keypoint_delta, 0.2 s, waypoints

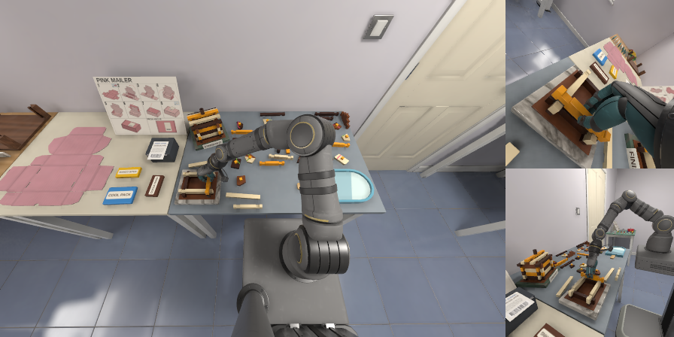R -199 668 356, 0 100 1, -100 0 -1, 10, tips 13 27 105, 17 49 106, 4 50 105. Base. Head 0 58. Camera 744, 0 85 53, 100 0 0

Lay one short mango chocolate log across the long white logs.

R500507500489500500509500500t501509497i500494498m500497499 B500500500
